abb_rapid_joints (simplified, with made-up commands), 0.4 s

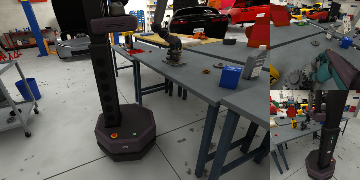R joints -12 66 16 123 33 -62 31, 464 149 798, 33 37 -87, 77 -63 3, 21, tips 16 22 125, 15 72 126, 7 44 64, -10 43 56, -22 42 51. Torso joints 745. Base. Camera 113 -984 1059, 0 88 -47, 100 -3 -7
MoveAbsJ [-11.8,65.8,16.2,123.2,32.7,-61.6,31.4], v10, fine, tool0;
g_MoveTo 21.5;
Set_thumb [16.4,21.9,124.5];
Set_index [15.3,72.4,125.7];
Set_middle [6.5,44.4,63.6];
Set_ring [-9.9,43.0,56.0];
Set_little [-22.0,41.7,51.2];
Set_torso [744.8];
Set_base [0.0,0.0,0.0];

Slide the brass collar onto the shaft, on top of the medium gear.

MoveAbsJ [-9.7,50.1,18.1,129.6,39.6,-53.7,26.4], v200, fine, tool0;
g_MoveTo 26.9;
Set_thumb [15.4,17.9,124.5];
Set_index [15.3,74.6,125.7];
Set_middle [6.5,43.3,73.2];
Set_ring [-9.8,41.5,63.9];
Set_little [-21.2,39.3,58.7];
